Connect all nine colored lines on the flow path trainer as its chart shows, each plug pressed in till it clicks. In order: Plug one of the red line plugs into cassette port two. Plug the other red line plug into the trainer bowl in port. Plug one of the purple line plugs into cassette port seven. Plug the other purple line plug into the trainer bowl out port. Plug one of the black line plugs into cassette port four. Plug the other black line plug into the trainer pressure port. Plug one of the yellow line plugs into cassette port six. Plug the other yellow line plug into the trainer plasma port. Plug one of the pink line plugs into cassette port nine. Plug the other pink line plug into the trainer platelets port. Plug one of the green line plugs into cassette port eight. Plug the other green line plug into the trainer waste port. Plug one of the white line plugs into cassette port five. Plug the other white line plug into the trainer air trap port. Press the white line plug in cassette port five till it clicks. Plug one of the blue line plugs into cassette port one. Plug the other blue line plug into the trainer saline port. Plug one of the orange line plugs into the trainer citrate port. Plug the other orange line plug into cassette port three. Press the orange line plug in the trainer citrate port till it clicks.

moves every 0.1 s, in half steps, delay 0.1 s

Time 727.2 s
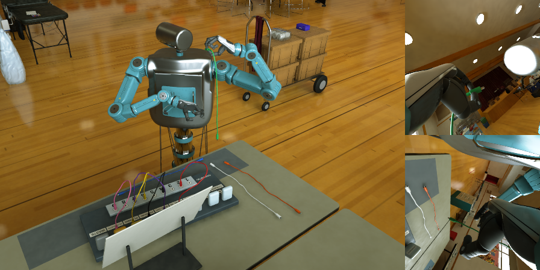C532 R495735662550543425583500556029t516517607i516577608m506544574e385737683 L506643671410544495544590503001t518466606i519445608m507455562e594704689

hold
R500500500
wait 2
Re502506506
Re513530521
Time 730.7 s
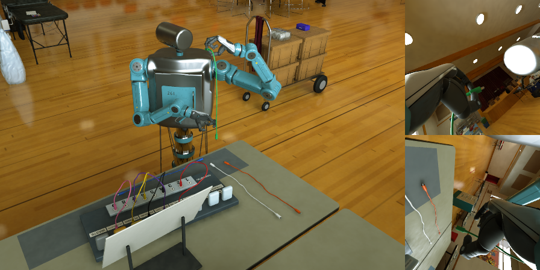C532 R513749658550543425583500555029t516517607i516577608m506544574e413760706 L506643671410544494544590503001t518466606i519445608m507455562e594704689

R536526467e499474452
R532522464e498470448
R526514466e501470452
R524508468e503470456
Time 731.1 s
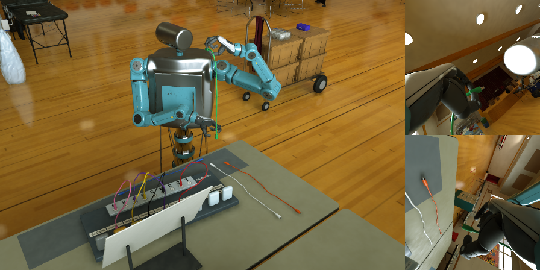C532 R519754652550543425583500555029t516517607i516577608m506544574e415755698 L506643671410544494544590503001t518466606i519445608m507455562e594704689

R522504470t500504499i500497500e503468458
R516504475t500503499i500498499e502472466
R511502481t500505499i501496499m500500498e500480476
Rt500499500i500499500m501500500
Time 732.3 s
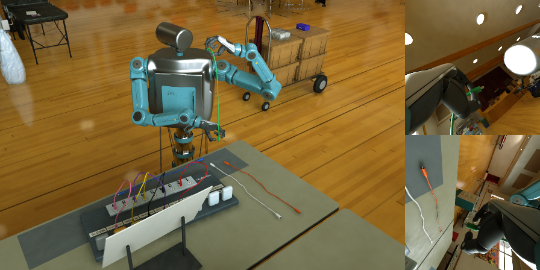C532 R525756644550543425583500555017t517524606i517568608m507544574e416748688 L506643671410544494544590503001t519465606i518444608m507455562e594704689

Rt501503500i501495500
Rt501503500i501495500
Rt500503500i500495500
Rt500503500i500495500
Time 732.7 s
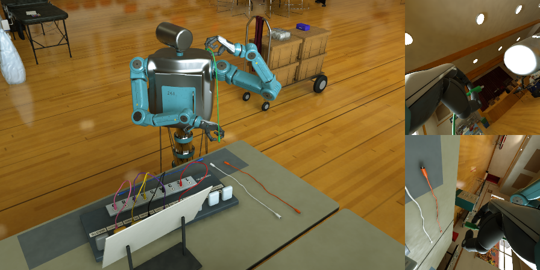C532 R525756644550543425583500555010t518528607i518561608m507544574e416748688 L506643671410544495544590503001t520465606i518444608m507455562e594704689

Rt500504500i501495500
Rt500504500i501495500
Rt500501499i500499499
Rt500501498i500498498m500500499
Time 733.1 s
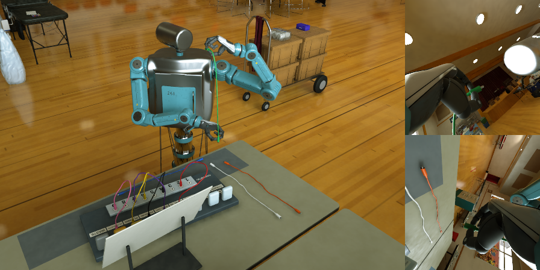C532 R525756644550543425583500555004t518532607i519557608m507544574e416748688 L506643671410544495544590503001t520465606i518444608m507455562e594704689

Rt501503498i501496497m500500497
Rt501505498i501495497
Rm500500497 Lt500486493
Rt500505498i501493497m500500497
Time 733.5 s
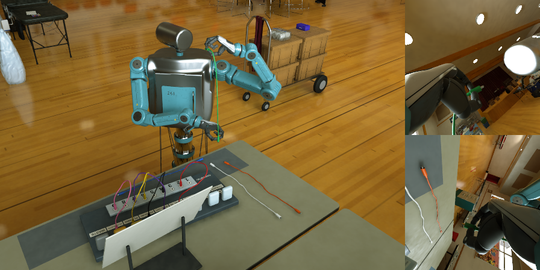C532 R525756644550543425583500555002t518533606i519556608m507544572e416748688 L506643671410544494544590503001t520465606i518444608m507455562e594704689

Rm500500497
Rm500500497
Rm500500497
B500498501
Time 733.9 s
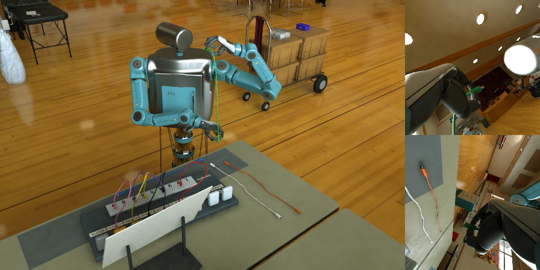C532 R525756644550543425583500555001t518534606i519556608m507544568e416748688 L506643671410544494544590503001t519465606i518444608m507455562e594704689

Rm500500497 B501495504
B502489508
Rm500500497 B503483512
B505477516
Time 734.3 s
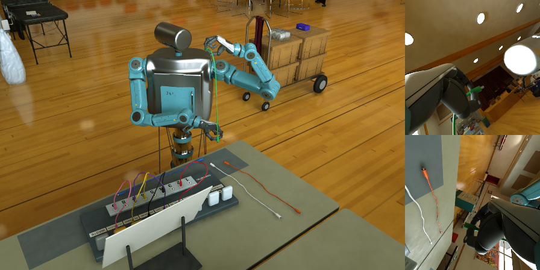C532 R524756645551543425583500556001t518534606i519556608m507544565e414748687 L505643671410544493543590503001t519465606i518444608m507455562e593704690

B506471521
B507465525
B508461528
B509456531
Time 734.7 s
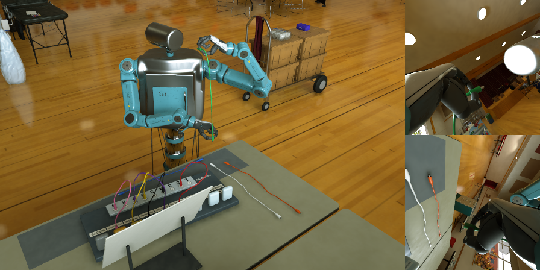C532 R516756647556543429578500562001t518534606i519556608m507544563e405748683 L495643673411544487543590506001t519465606i518444608m507455562e583704697

B510452535
B512448538
B513444540
B513440543
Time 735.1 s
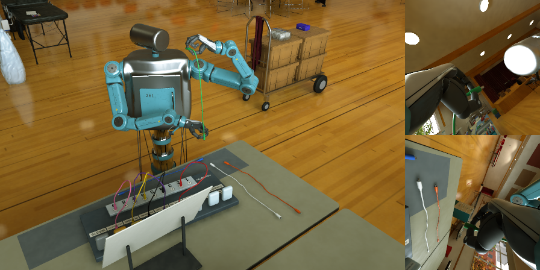C532 R504756650563543436571500570001t518534606i519556608m507544563e391748674 L480643673413544477542590511001t519465606i518444608m507455562e567704706

B514437545
B515434547
B516432549
Lt499486492i503514491 B516431550
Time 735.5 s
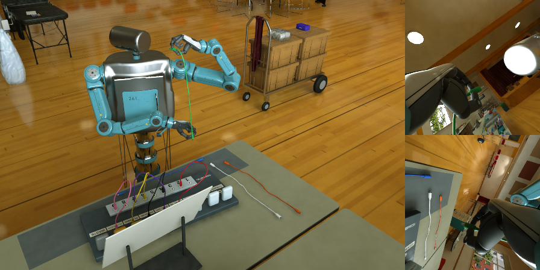C532 R491756651571543444562500578001t518534606i519556608m507544563e373748660 L464643671416544467541590516001t519465606i518444608m507455562e543704715

B516430551
B516429551
Lt500490495i502511494 B517429551
Lt500491495i502510494 B517429551
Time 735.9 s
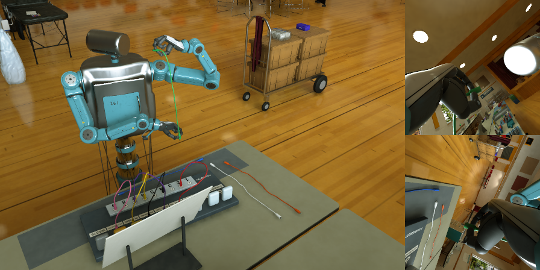C532 R471756651579543457548500588001t518534606i519556608m507544563e356748641 L441643666423544453537590523001t518465606i519444609m507455562e515704722

B516430551
B516431550
B515433549
B515435547
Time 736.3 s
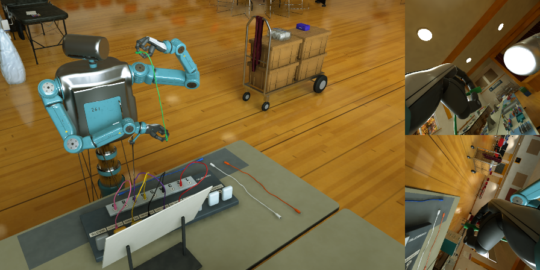C532 R454756647585543470533500594001t518534606i519556608m507544563e342748620 L422643657432544442533590528001t518466606i520444609m507455562e486704725

B514437545
B513440543
B512444541
B512448538
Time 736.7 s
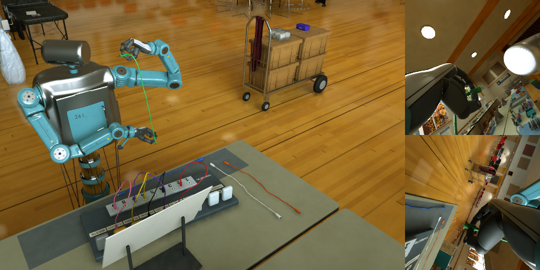C532 R440756642588543482520500598001t518534606i519556608m507544563e332748599 L407643647440544433529590533001t518466606i520444609m507455562e461704723

B511452534
B509456531
B508461528
B507466525
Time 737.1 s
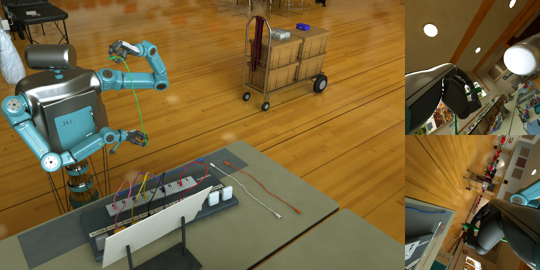C532 R431756637590543490511500599001t518534606i519556608m507544563e327748582 L398643639447544428526590535001t518466606i520444609m507455562e441704719

B506472520
B504477516
B503483512
B502489508
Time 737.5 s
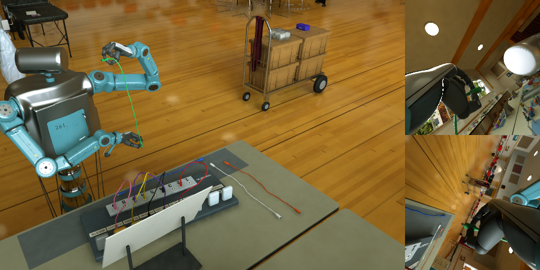C532 R425756633590543496505500600001t518534606i519556608m507544563e324748572 L391643634451544424524590537001t518466606i520444609m507455562e430704716

B501495504
hold
hold
hold
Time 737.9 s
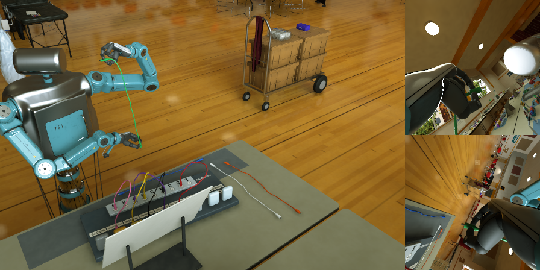C532 R423756632590543497503500600001t518534606i519556608m507544563e324748569 L390643633452544424523590537001t518466606i520444609m507455562e427704715

hold
hold
hold
R493502490500502500500 L497502490
R487504479500504500500t500508496i502490494m500501501 L494506474
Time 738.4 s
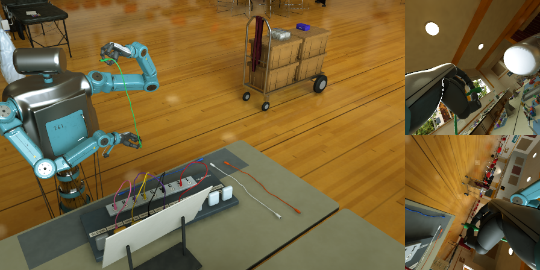C532 R423756632590543497503500600001t518534606i519556608m507544563e324748569 L390643633452544424523590537001t518466606i520444609m507455562e427704715

R475508460500506502500t501512493i503486491 L483512455
R464510444500508502500t501513493m500501500 L474518438
R455514429500512504500t501514493i503485491 L466524420t501490495i501511493
R448514419502514504500 L462526410t501488494i501513492
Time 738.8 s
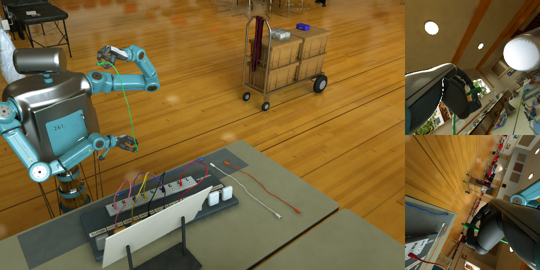C532 R418757625590544493507500600002t518534606i519556608m507545564e318750564 L387646624452544424523590537001t518466606i520444609m507455562e429703711

R446516413502514504500 L459524405t501487493i501514491
R446516411500516504500e421510459 L459520403t501486492e520466435
R444516412500516504500e421504463 L457518403
R444516412500514504500e419498461 L459518403
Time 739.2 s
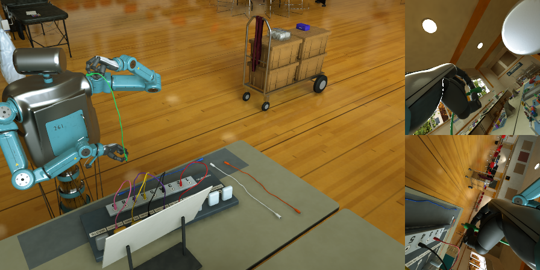C532 R407761606587547485518499598002t518534607i519555608m507545563e303752555 L379651604452544424523590537001t518466606i520444609m507455562e434698697

R446516411500514504500e421490461 L461518402
R446518411502516504500 L461518400
R444516412502516504500 L461516400
R444516412500516504500 L461516400
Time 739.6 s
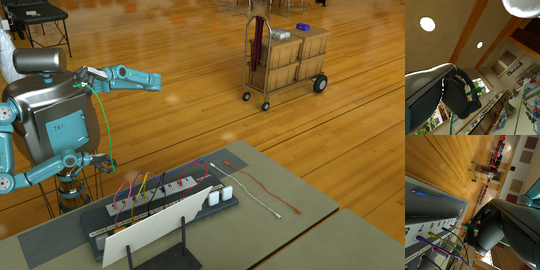C532 R397764590584549477527499596002t518534607i519555608m507545563e286751547 L371654586452544424523590537001t518466606i520444609m507455562e435691680

R446516411500514504500 L463516398
R446516411500514504500 L463518398
R446516409500514504500 L463518400
R444516412500514504500 L461518400
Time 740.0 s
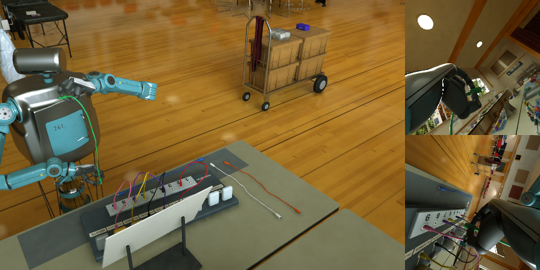C532 R384768568579552467539500592002t518534607i519555608m507545563e270743539 L362658562452544424524590537001t518466606i520444609m507455562e431693657

R446516411500514502500 L461516400
R448518413502512502500 L463518402
R454522419502510502500 L470520408
R463522424500508502500 L478522415
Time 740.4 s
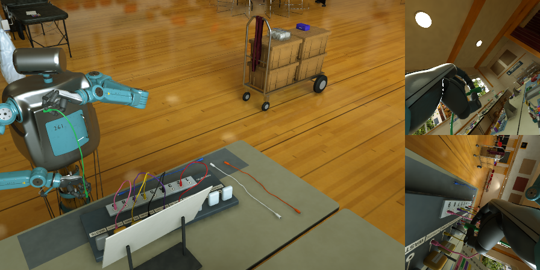C532 R373771552575553461546500589002t518534607i519555608m507545563e257732534 L354661544452544424524590537001t518466606i520444609m507455562e421694639

R478528437e497456478 L493528430t502486492
R494532448 L506532443
R511538459 L523538456t502487493
R522544468 L536542465t502491495i500510494
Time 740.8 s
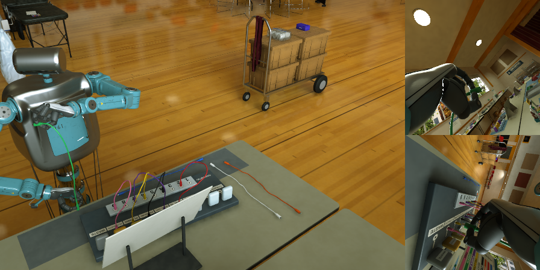C532 R367777536573554458550500587002t518534607i519555608m507545563e255722528 L351668527452544424523590537001t519466606i520444609m507455562e415688632

R527546480500500500500 L538542475t501494497i499507496
R525540482 L531538482
R521528487 L521530487
R513520491 L515520491
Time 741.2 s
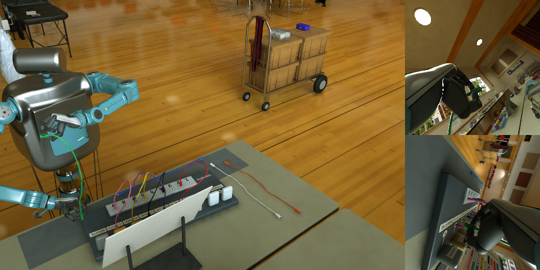C532 R372786530573554458550500586002t518534607i519555608m507545563e261730531 L358677521452543424523590537002t520466606i518444609m507455562e414679632

R508510495
L502502500
hold
hold
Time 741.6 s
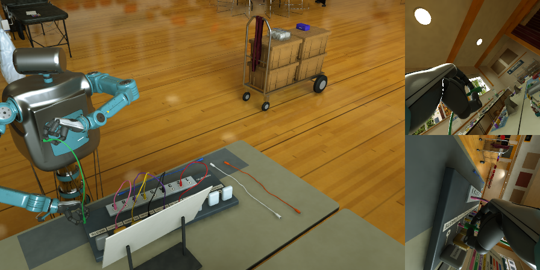C532 R374788529573554458550500586002t518534607i519555608m507545563e263733533 L360679520452544424523590537002t520466606i518444609m507455562e414679631

hold
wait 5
R506506498 L500506500
R514514493 L500514500
R529524484 L500524500
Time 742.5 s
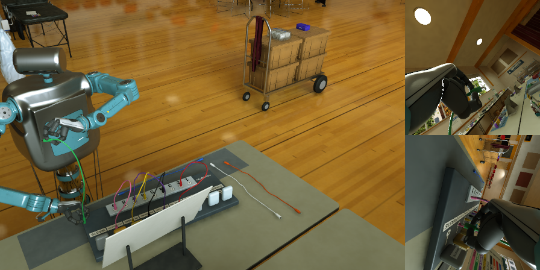C532 R375789529573554458550500586002t518534607i519555608m507545563e263734533 L360680520452544424523590537002t520466606i518444609m507455562e414680631

R543528477500500502500 L500528500
R550526473 L500526500
R552518468 L500518500
R548508471 L500508500
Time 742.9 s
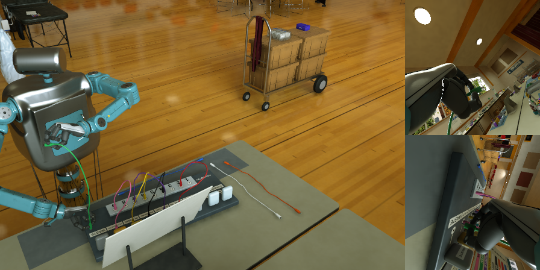C532 R383794525572555458550500587002t518534607i519555608m507545563e272740536 L360685520452544424523590537002t520466606i518444609m507455562e414684631

R541504477e546504501
R527500484e532498498
R515500489500500500500e518498499
hold
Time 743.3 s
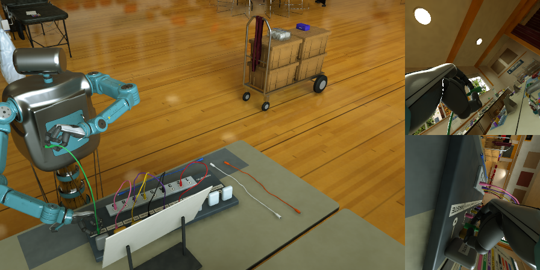C532 R391795520572555458550500587002t518534607i519555608m507545563e282742537 L360686520452544424523590537002t520466606i518444609m507455562e414685631

hold
hold
hold
R502500500 Lt499494497
hold
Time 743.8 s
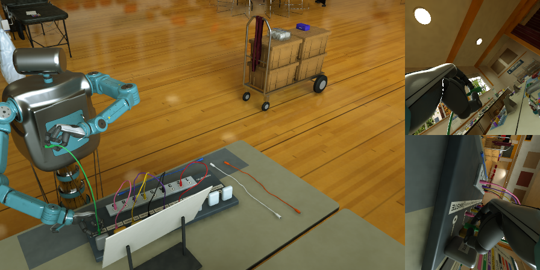C532 R392795519572555458550500587002t518534607i519555608m507545563e283742537 L360686520452544424523590537002t520466606i518444609m507455562e414685631

hold
hold
hold
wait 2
R498504502 L500504500
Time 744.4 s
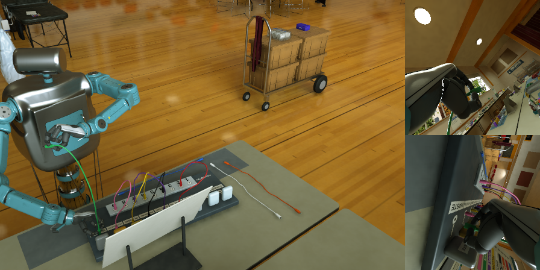C532 R392795519572555458550500587002t518534607i519555608m507545563e283742537 L360686520452544424523590537002t519466606i518444609m507455562e414685631

R498508504 L500508500
R500514504 L500514500
R500516506 L500516500
R498514504 L500514500
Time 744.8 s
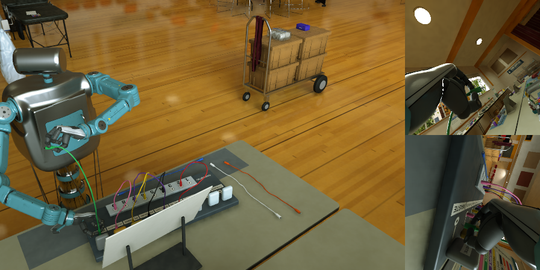C532 R392797520572555458550500587002t518534607i519555608m507545563e283743538 L360688520452544424523590537002t519466606i518444609m507455562e414686631

R498512502 L500510500
R498508500 L500508500
R498506500 L500508500
R498504500 L500506500
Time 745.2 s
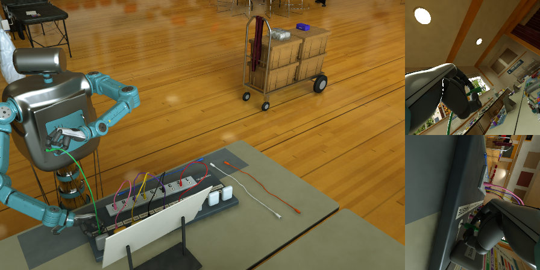C532 R392799520572555458550500587002t518534607i519555608m507545563e284744539 L360690520452544424523590537002t519466606i518444609m507455562e414688631

R498506500 L500504500
R496506500 L500504500
R494506500 L500504500
R496506498502500504500
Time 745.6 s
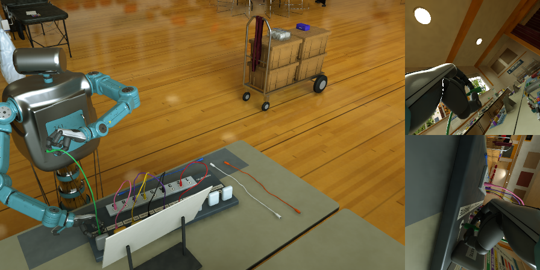C532 R392800520572555458550500587002t517534607i519555608m507545563e284745540 L360691520452544424523590537002t519466606i518444609m507455562e414689631

R496504498505500508500 L500502500
R496504498505500512500 Le500494500
R494504496505500510500 L500502498t499495497i502508495
R494504496504500506500
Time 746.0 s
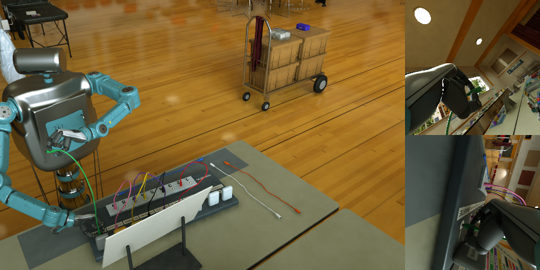C532 R391800520570559460550500587002t517534607i519555609m507545563e285743538 L360692520452544424523590537002t519466606i518444609m507455562e414689631

R494504496502500504500
hold
hold
hold
hold
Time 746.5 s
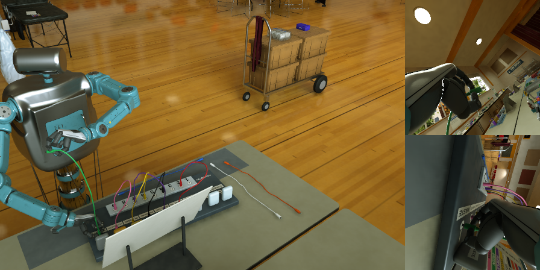C532 R391800520569561461550500587002t517534607i518555609m507545563e285742537 L360692520452544424523590537002t518466606i519444609m507455562e414688631

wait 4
R494508496t503516491i504483488
R492510495t503520488i505480485
R490514495t503520487i505479484
R490518495
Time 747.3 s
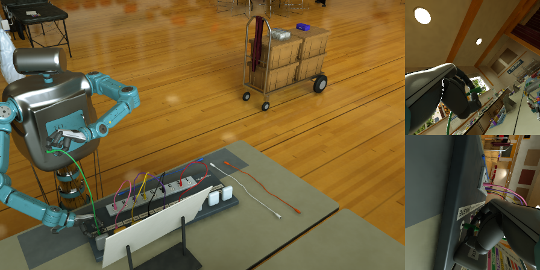C532 R391800520569561461550500587002t518534607i518556609m507545563e285742537 L360692520452544424523590537002t518466606i519444609m507455562e414688631

R489518493
R489516493
R489516493
hold
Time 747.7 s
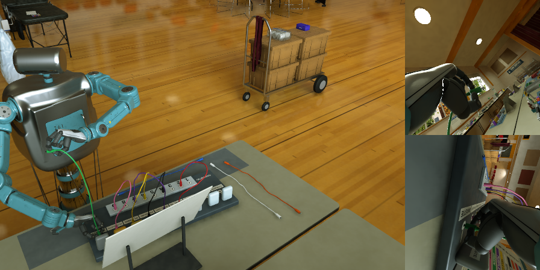C532 R391801520569561461550499587001t517535606i518556609m507545563e285743538 L360692520452544424523590537002t518466606i519444609m507455562e414688631

R489520493
R489522493
R489522493
R489524493
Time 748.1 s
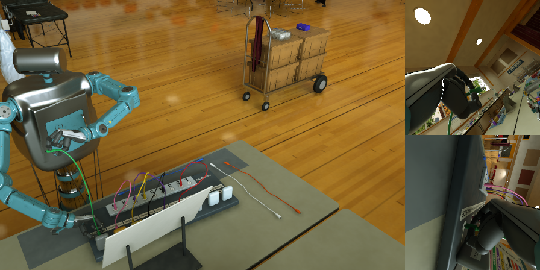C532 R391802520569561461550499587001t517535606i518557609m507545563e285743538 L360691520452544424523590537002t518466606i519444609m507455562e414688631

hold
hold
hold
hold
R494512496t504518489i505479485m500500499
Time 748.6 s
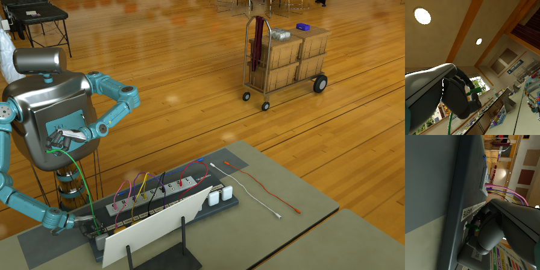C532 R391802520569561461550499587001t516535605i518557609m507545563e286744539 L360691520452544424523590537002t518466606i519444609m507455562e414688631

R498506500t503513493i503484490
R498504500t501505498i501494497m499500500
Rt500499500i499500500m500500501
Ri499501500
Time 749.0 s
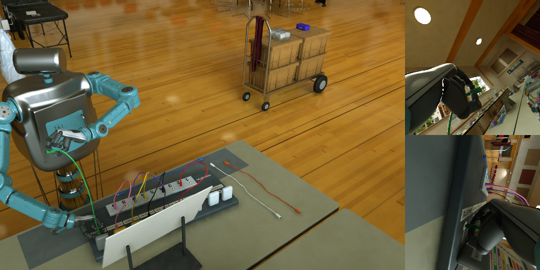C532 R391802520568561461550500587001t516535606i519557609m506545562e285743538 L360692520452544424523590537002t518466606i519444609m507455562e414688631

Rt500498500i500502500
Rt500497500i500502499
Rt500495500i499506499m500499502
Rt501497500m500499505
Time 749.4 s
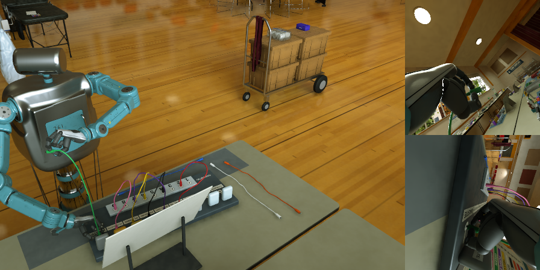C532 R390803520568562461550500587004t515533606i518559610m507545563e285743538 L360692520452544424523590537002t518466606i519444609m507455562e414688631

Rt502500500i500503499m500498507
Rt502501501i500500499m500499507
R500500500500500498500m499500505
R502496500495500492500
